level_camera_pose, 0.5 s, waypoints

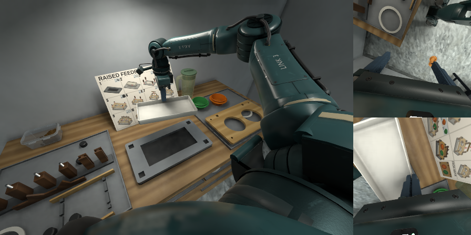R -60 334 508, 1 100 0, -27 0 96, 2. L -457 257 -149, 0 100 0, 71 1 -70, 110. Base. Head -35 42. Camera 541, 0 67 74, 100 0 0
R485584377501600500473500596002 L386564213500600500571501430110 B500500500 E500500

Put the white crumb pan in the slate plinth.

R482610358501600500450500587000
